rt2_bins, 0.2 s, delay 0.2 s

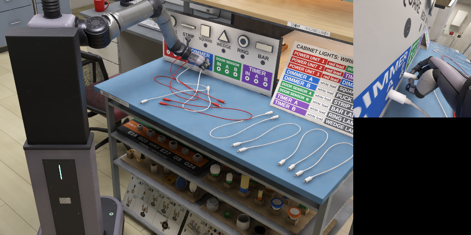R 406 -626 903, 33 -49 -80, -69 -70 14, 0, tips 10 29 90, 16 46 92, 5 37 53, -9 36 46. Base. Camera -1522 -434 1796, 85 -2 -52, -2 -100 1

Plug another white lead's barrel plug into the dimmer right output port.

0 131 126 128 128 128 128 255 128 128 128 128 128 128 128 128 128 128 128 128 128 128 128
